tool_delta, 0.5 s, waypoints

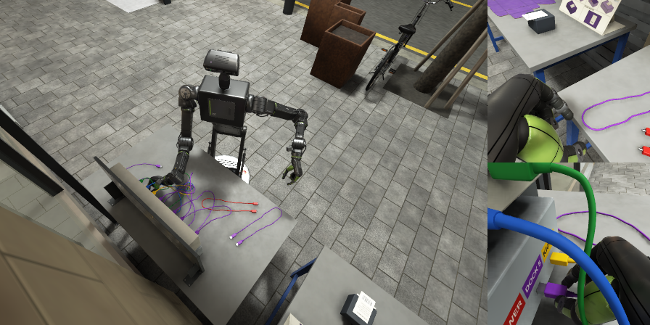R -466 1254 625, -45 78 -44, -73 -4 68, 3, tips 15 35 124, 16 60 126, 7 46 62, -10 43 55, -22 42 51. L 339 1131 664, -50 80 -32, -54 0 84, 18, tips 15 -24 124, 15 -70 125, 7 -43 74, -10 -41 66, -21 -39 59. Base. Camera 1310, 6 82 57, 100 -8 0

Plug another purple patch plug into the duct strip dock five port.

R506498504502500501497t503527488i505472487m500500501r500500500l500500500 L500500500501500500499t500500500i500500500m500500500r500500500l499500500 B500500500
